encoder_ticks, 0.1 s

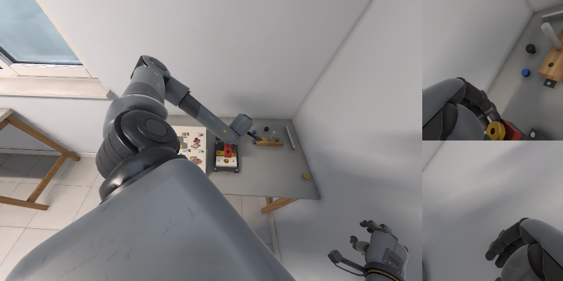R joints -23 48 -26 128 -33 -40 72, 468 -236 1005, 48 0 -88, 88 0 48, 36, tips 17 20 123, 26 73 125, 6 73 124, -13 40 66. L joints 48 76 -89 117 21 -68 103, 508 326 928, -8 17 -98, -90 -44 0, 25, tips 17 -26 123, 26 -69 124, 6 -68 124, -13 -40 62. Torso joints 792. Base. Head 50 55. Camera 96 56 1536, 37 44 -82, 77 -64 0
1785,2599,1749,3509,1674,1598,2865,36,17,20,123,26,73,125,6,73,124,-13,40,66,2592,2918,1032,3378,2287,1270,3223,25,17,-26,123,26,-69,124,6,-68,124,-13,-40,62,792,0,0,2048,2620,2673

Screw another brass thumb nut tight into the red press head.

1785,2599,1749,3509,1674,1599,2865,36,17,21,123,26,73,125,6,73,124,-13,40,66,2605,2828,1083,3325,2433,1074,3384,29,18,-24,123,25,-71,124,6,-69,124,-13,-40,62,792,0,0,2048,2620,2673
